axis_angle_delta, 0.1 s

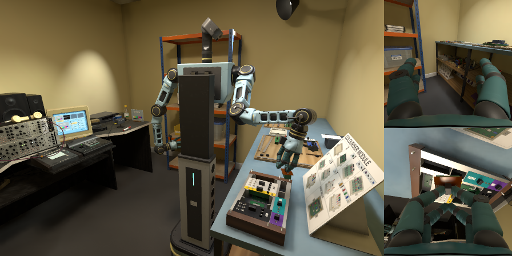R -285 -475 1012, -9 24 -97, -96 -26 2, 5, tips 19 -10 130, 19 11 131, -19 5 130, -19 -5 130. L 204 261 848, 83 -54 10, -55 -83 4, 112, tips 19 66 131, 19 -66 131, -19 -66 131, -19 66 131. Base. Camera -1104 -463 1401, 86 43 -28, 44 -90 -2

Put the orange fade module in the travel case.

right position: -3.3 0.7 -2.9; rotation: -0.01 0.05 -1.00 17.0; gripper: 0.0; thumb: 0.0 2.1 -1.1; index: 0.0 -3.4 -2.2; middle: 0.0 -2.9 -2.0; ring: 0.0 2.9 -2.0
left position: 0.0 0.0 0.0; ring: 0.0 0.0 0.0
base: 0.0 0.0 0.0
